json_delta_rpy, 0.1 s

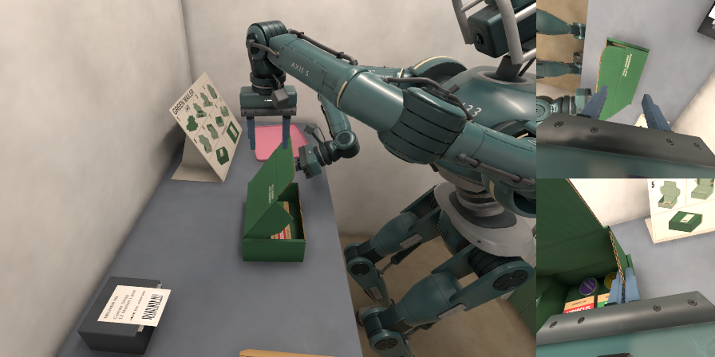R 496 -88 126, 88 -2 -47, -4 -100 -2, 2. L 533 58 304, -3 -1 -100, 100 1 -3, 60. Base. Camera 545 628 615, -2 -81 -58, -100 1 2

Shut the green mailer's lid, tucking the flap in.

{"right": {"grip": 0.03}, "left": {"position": {"x": -0.2, "y": -10.6, "z": -5.9}}}
